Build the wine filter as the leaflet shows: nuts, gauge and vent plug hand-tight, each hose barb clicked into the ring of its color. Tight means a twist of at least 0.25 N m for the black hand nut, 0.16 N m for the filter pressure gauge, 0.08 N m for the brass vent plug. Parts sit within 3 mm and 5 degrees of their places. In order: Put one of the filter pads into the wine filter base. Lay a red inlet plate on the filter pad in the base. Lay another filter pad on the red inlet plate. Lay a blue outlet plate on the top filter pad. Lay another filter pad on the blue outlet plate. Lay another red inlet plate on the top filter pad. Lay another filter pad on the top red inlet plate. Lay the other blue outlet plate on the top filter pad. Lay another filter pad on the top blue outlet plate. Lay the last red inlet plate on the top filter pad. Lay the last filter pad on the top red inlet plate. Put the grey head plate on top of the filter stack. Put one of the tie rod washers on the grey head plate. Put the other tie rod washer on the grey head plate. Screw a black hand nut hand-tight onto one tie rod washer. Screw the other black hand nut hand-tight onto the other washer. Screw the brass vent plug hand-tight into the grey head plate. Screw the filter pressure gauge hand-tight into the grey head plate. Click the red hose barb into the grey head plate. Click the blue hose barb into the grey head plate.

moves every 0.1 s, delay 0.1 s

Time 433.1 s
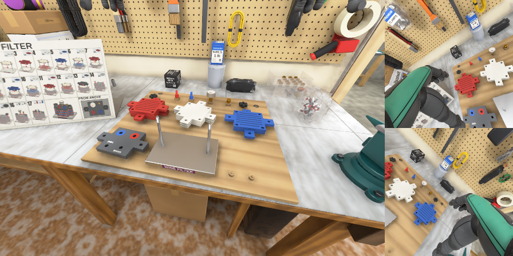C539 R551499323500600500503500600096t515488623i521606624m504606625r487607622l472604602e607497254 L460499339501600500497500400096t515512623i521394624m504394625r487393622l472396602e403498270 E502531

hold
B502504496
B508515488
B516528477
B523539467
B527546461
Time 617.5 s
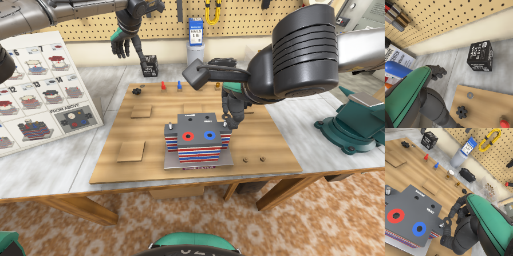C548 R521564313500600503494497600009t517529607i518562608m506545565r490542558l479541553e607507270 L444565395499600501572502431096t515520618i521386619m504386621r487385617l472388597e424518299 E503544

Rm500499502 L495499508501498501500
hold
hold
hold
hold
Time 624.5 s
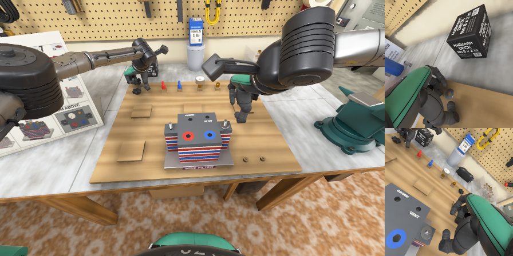C548 R529566324501600504494496600021t517522607i517572608m506543574r490540566l478539559e611511267 L443599399498600502575503434021t517478606i517428607m506456574r490460566l479461560e430534303 E503544

R529499544e503505498 Lt500501501
R529498544500500500500
R529497544
R529498544500500500500
R529499544 Lt500501501
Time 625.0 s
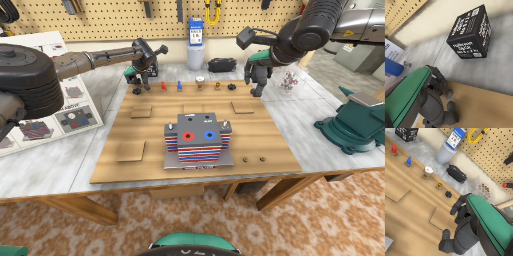C548 R545565347500600502494498600021t517522607i517572608m506543574r490540566l478539559e613514267 L443599399498600502575503434021t517478606i517428607m506456574r490460566l479461560e430534303 E503544

R529498544
R529498544500500500500
R528497544 Lt500502501
R528497543e484501518
R526498539
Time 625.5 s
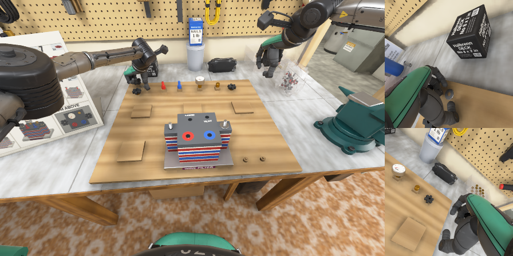C548 R560564371500600500493500600021t517522607i517572608m506543574r490540566l478539559e608517274 L443599399498600502575503434021t517478606i517428607m506456574r490460566l479461560e430534303 E503544

R522498534500500499500
R516499526 Lt500502501
R510499519
R505499510501501500500
hold
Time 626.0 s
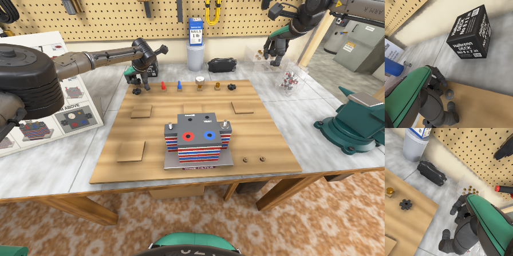C548 R571564387500600499493501600021t517522607i517572608m506543574r490540566l478539559e599519282 L443599399498600502575503434022t516479606i517428607m506456574r490460566l479461560e430534303 E503544

hold
hold
Lt500499501i500503500
Lt501496500i501505500
L500501499
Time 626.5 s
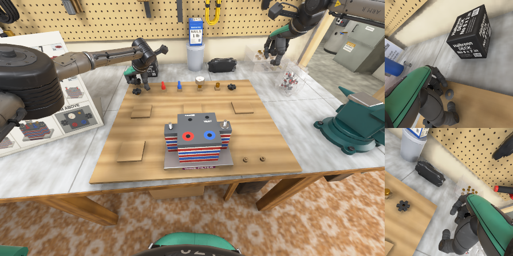C548 R572563388500600500494500600021t517522607i517572608m506543574r490540566l478539559e599519282 L443599399498600502575503434022t517479606i517428607m506456574r490460566l479461560e430534303 E503544

Lt501496500i501505500
Li500505500
Lt500498500i500505500
Lt500497500i500505500
Lt500496500i500505500
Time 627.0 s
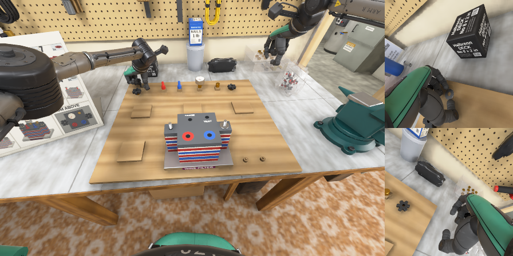C548 R572563388500600500494500600021t517522607i517572608m506543574r490540566l478539559e599519282 L443599399498600502575503434013t517474606i518436608m506456574r490460566l479461560e430534303 E503544

Lt500496500i500505500
Lt500499500i500501499
Lt501497498i501504497m500500497r500499498l500500498
Lr500500497
Lt500496499i501506498m500500497r500500497l501500497
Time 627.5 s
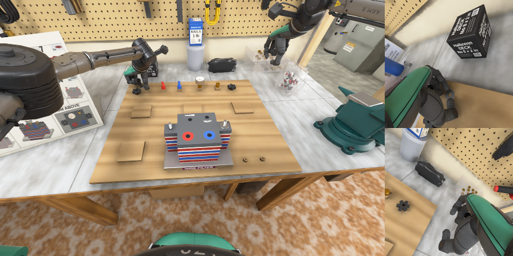C548 R572563388500600500494500600021t517522607i517572608m506543574r490540566l478539559e599519282 L443599399498600502575503434010t517472606i518438608m506456574r490460566l479461559e430534303 E503544

Li501506498m500500497r500500497
Lm500500497r500500497l501499498
Lm500500497r500500497l500500498
hold
Lm500500497r500499497l500500498
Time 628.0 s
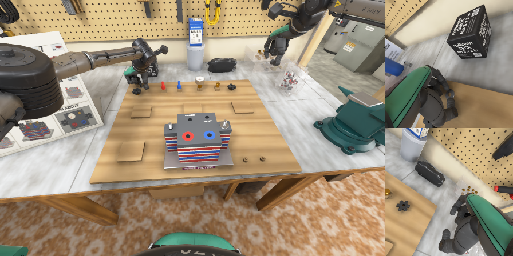C548 R572563388500600500494500600021t517522607i517572608m506543574r490540566l478539559e599519282 L443599399498600502575503434010t518471607i518437609m507456568r490460560l479460555e430534303 E503544

hold
hold
Lm500499498r500499499l500499499
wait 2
L500497500
L500493500e499494499
L500488500e499492500
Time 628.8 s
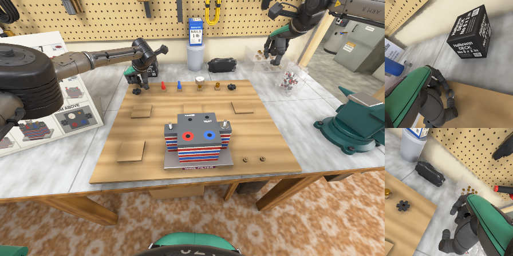C548 R572563388500600500494500600021t517522607i517572608m506543574r490540566l478539559e599519282 L443599399498600502575503434010t518471607i518438609m507455564r490458558l478459553e430534303 E503544

L500485500e498492498
L500478500e498489498
L500474499e498487499
L500476499
L500482500
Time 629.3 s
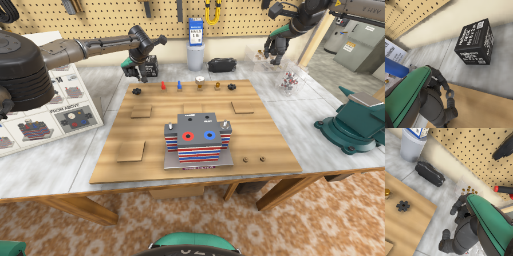C548 R572563388500600500494500600021t517522607i517572608m506543574r490540566l478539559e599519282 L443589399498600502575503434010t518471607i518438609m507455564r490458558l478459553e429529302 E503544

L500489500
hold
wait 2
Rt500500501i500501502m500500501
Rt501495508i500508510m499501511
Rt502483516i501521516m498514534
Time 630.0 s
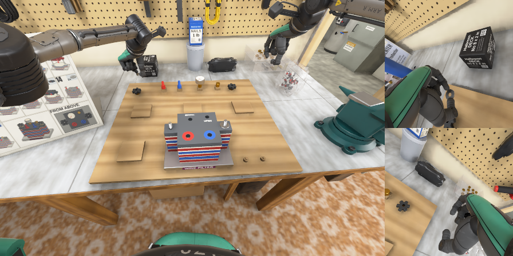C549 R572563388500600500494500600021t517522607i516572609m506543574r490540566l478539559e599519282 L443584399498600502575503434010t518471607i518438609m507455564r490458558l478459553e428526302 E503544

Rt500473515i505528513m499544547
Rt500473507i506520505m501557536
Rt498483500i506507500m502547514
Rt498492499i503503499m502524501
hold
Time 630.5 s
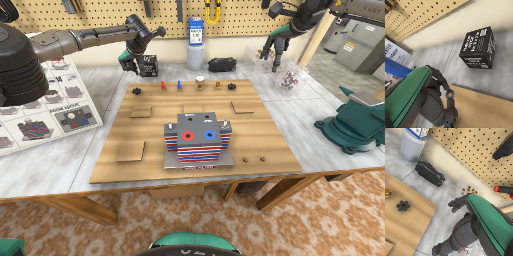C549 R572563388500600500494500600094t517490623i522600626m506598626r490540566l478539559e599519282 L443584399498600502575503434010t518471607i518438609m507455564r490458558l478459553e428526302 E503544

hold
Rm500501500
R500496500t499505501i500496500m500494500 L502499496500501500500
R500490500t499511501i500490500m500488500 L505498490500502500500
R493492500500503500500t500515501i501491500m500488500 L508495482500504500500
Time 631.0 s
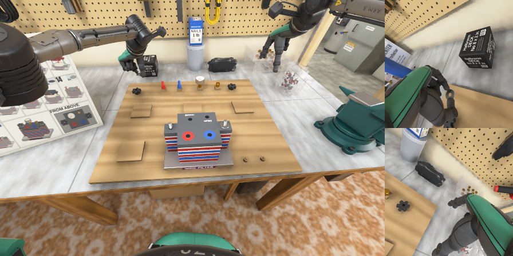C549 R572563388500600500494500600096t515489623i523601626m507605625r490540566l478539559e599519282 L443584398498600502575503433010t518471607i518438609m507455564r490458558l478459553e428526302 E503544

R483504501500509500500t500513500i501495498m500488500 L512493473500507500500
R473517503501515500500t500512500i500493499m500488500 L517492464500509500500e470485486
R467526505501518500500t500513500i500489500m500488500 L520492458499510499500e471485485
R464531506501519500500t500506500i500488500m500489500 L522490456499511500500e473486483
R464533506501520499500t500504500i500495500m500495500 L523490455499512500500e478488485
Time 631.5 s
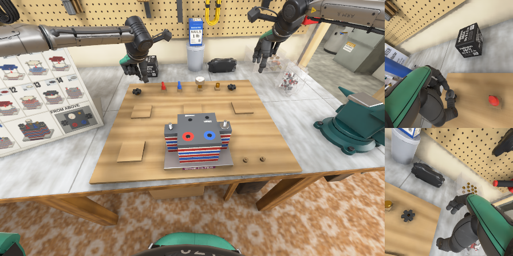C548 R561568389500600501513499599060t515510624i524586625m507584625r490540566l478539559e593518286 L451581383498600503565504424010t518471607i518438609m507455564r490458558l478459553e414520296 E503544

R467530505502519499500t500503500i500495500m500496500 L523490454499512500500
R471526504502517499500 L523490454498512500500t499497497r499499499
R479521503501512500500t500501500i500499500m500499500 L523488455499512500500
R488518501500506500500t500505499i500497499m500497499r500500499l501500499 L523489455499511500500e489492489
R495512500500503500500t500501500i500499500m500499500r500500501l501500500 L523489454499511500500e492490490
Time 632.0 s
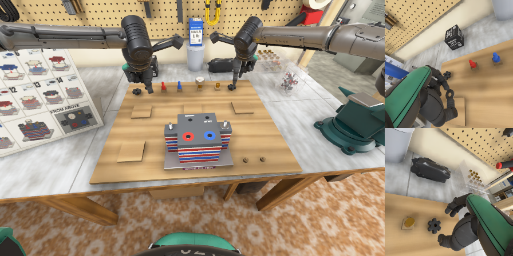C548 R545583392501600502543497590047t515515624i524577626m507577625r490540566l478539559e577522294 L463575359498600504547504412010t517471607i518437609m507455564r490458557l478459553e404515288 E503544

R499505500t500504500i500497500m500498500r500500499l500500499 L524490454499512500500
Rt500499500i500501500m500501500r500500501l500500501 L524489455499512500500
Rt500499500i500501500m500501500 L523489455499512500500
L522489455499512500500e500490495
L523490455499511501500
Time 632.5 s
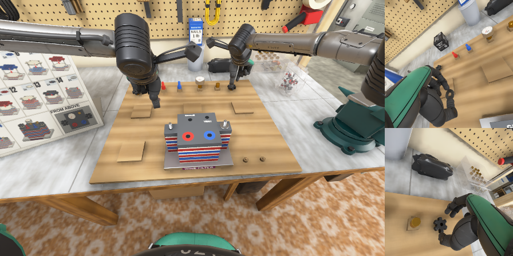C548 R544586392501600502546497589044t515518624i524576625m507576625r490540566l479539560e575523295 L475569334499600504527504404010t517471607i518437609m507455564r490458557l478459552e400511284 E503544

L522490457499511501500
L520491462499510500500
L515494470499508500500
L510499480499505500500
L506502490499503500500
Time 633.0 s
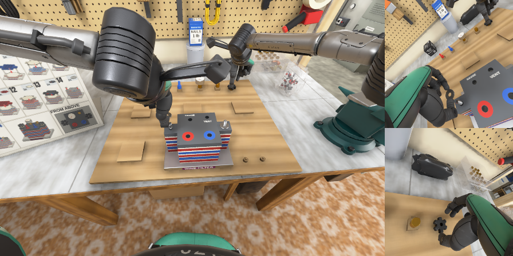C548 R544586392501600502546497589044t515517624i524576625m507576625r490540566l479539560e575523295 L485565313498600504509504400010t517471607i518437609m507455564r490458557l478459552e402507284 E503544

L502502496
hold
hold
hold
R500506501500499500500
R499512502500498500500
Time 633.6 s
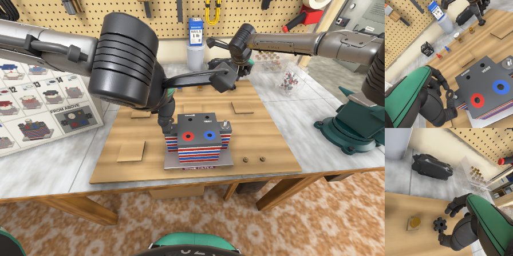C548 R544586392501600502546497589044t515517624i524576625m507576625r490540566l479539560e575523295 L487565311499600503506504400010t517471607i518437609m507455564r490458557l478459552e403506284 E503544

R499515501500498500500
R500513500
R501508500
R500502500
hold
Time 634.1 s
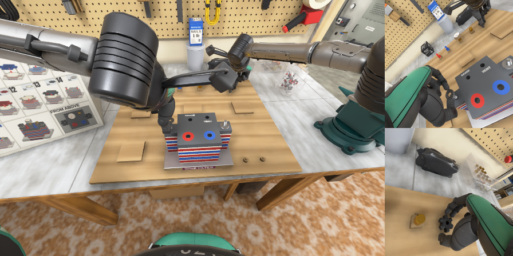C548 R544593393501600502544498590044t515517624i524576625m507576625r490540566l479539560e574526296 L487565311499600503506503400010t517471607i518437609m507455564r490458557l478459552e403506284 E503544

Rt500503500i500497500m500498500
Rt500508500i500492500m500492500
Rt500502500i500499500m500499500
Rt501511498i499495499m500495499r500500498l500500498
Rt500503500i500496500m500496500r500500499l500500499
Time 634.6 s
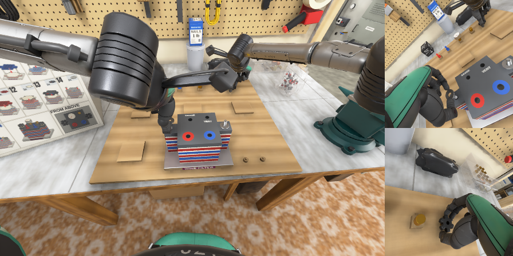C548 R544592393501600502544497590036t515522624i524572625m507572625r490540566l479539560e574526296 L487565311499600503506503400010t517471607i518437609m507455564r490458557l478459552e403506284 E503544

Rt500499500i500499500
Rt500504500i500498500m500499500
Rt501517496i499494498m499496498r500500498l501501498
Rt502525493i499490498m499492497r500500497
Ri499489497m500491496l501501497
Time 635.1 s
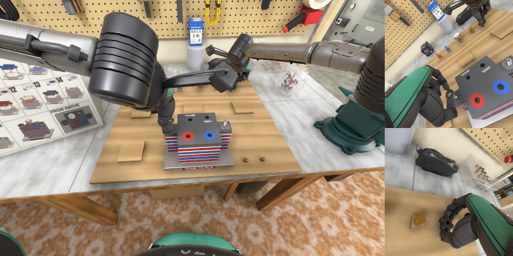C548 R544592393501600502544497590029t515526624i524571625m506570625r490540564l479539558e574526296 L487565311499600503506503400010t517471607i518437609m507455564r490458557l478459552e403506284 E503544

Rt502522493i499486497m500488496r500500497
Rt502522493r500500497l500500498
Rt502523493l500500498
Rt503524492r500500497l500500498
Rt503525492l500501498
Ri497486496m500488496r500501497l500501498
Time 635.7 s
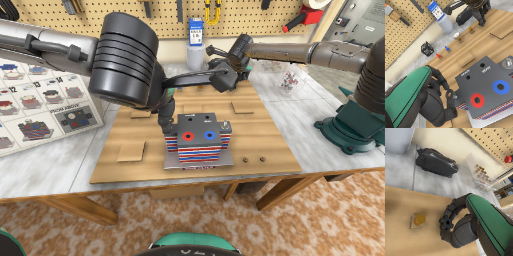C548 R544592393501600502544497590028t515526624i525569625m506569625r490540560l479540554e574526296 L487565311499600503506503400010t517471607i518437609m507455564r490458557l478459552e403506284 E503544

Rt503526491l500501498
hold
Rr500501499l500501499
R500499500
R500495500 L500502500
R500491500r499502499 L500505500501500501500e503498501
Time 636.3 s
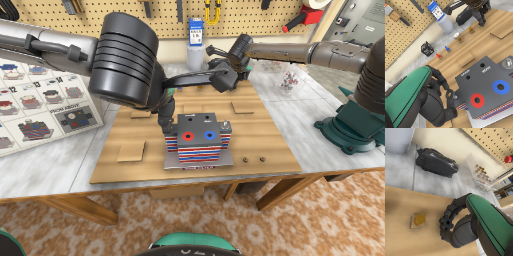C548 R544592393501600502544497590027t515527624i524570625m506569625r490542556l478542551e574526296 L487565311499600503506503400010t517471607i518437609m507455564r490458557l478459552e403506284 E503544

R500488499 L500507500e504497501
R500486499 L500506500e502500501
R501479500 L500505500
R500475501 Lt499499500
R500476501
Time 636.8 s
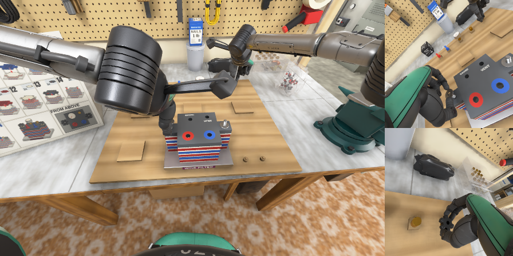C548 R544585393501600503544497590027t515527624i524570625m506569625r490543556l478542551e575523296 L487567311498600505506505400009t516470605i518436609m507455564r490458557l478459552e404506285 E503544

R500482501
R500490501
hold
hold
hold
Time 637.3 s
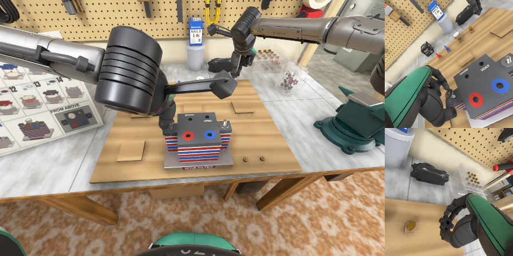C548 R544577393501600502544497590027t515527624i524570625m506569625r490543556l478542551e575520295 L487567311498600505506505400009t516470605i518437609m507455564r490458557l478459552e404506285 E503544

hold
hold
R500501502 Lt500500501i501508496
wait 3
L500500500
L500497500
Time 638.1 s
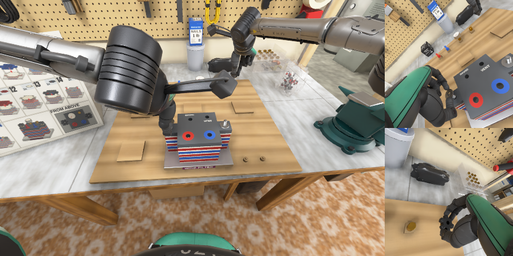C548 R544577393501600502544497590027t515527624i524570625m506569625r490543556l478542551e575520295 L487567311498600505506505400009t516470605i518437609m507455564r490458557l478459552e404506285 E503544

L500497500501500501500
L500497499
hold
hold
hold
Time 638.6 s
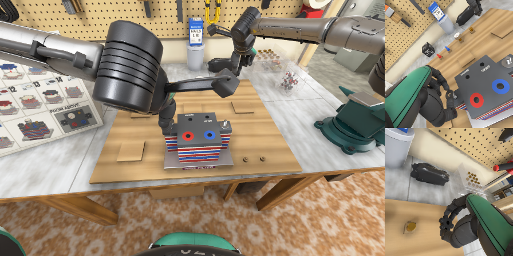C548 R544577393501600502544497590027t515527624i524570625m506569625r490543556l478542551e575520295 L487566311497600505506506400010t516471607i518438608m507455564r490458557l478459552e405505285 E503544

hold
L500502500
L500503500500500501500
L500504500
L500505500
hold
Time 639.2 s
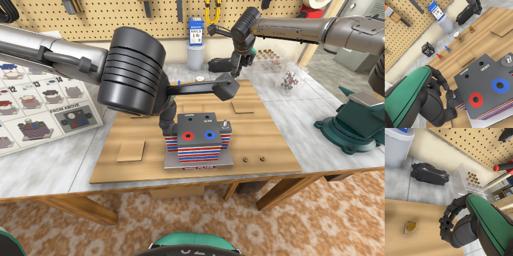C548 R544577393501600502544497590027t515527624i524570625m506569625r490543556l478542551e575520295 L487568311496600505506506400010t516471607i518438608m507455564r490458557l478459552e405505285 E503544

Lt501497498i501506497
hold
hold
R505497498501497500500 L500503499
R512493497501493499500 L500506500t500498499i501505498
